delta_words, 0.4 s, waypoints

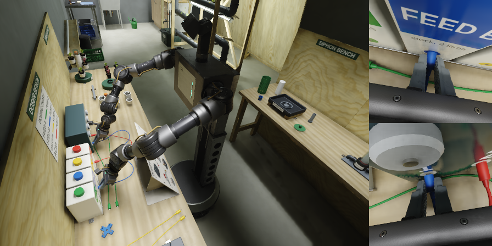R -557 1012 914, -53 82 -24, -42 -1 91, 13. L -411 1012 584, -54 81 -24, -41 0 91, 13. Base. Camera 1071, 4 66 75, 100 -6 0

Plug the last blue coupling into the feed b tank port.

R left 14 up 2 near 6 tipnear 1 tipleft 2 close 9 L left 2 up 1 near 1 tipaway 0 close 13 B500500500
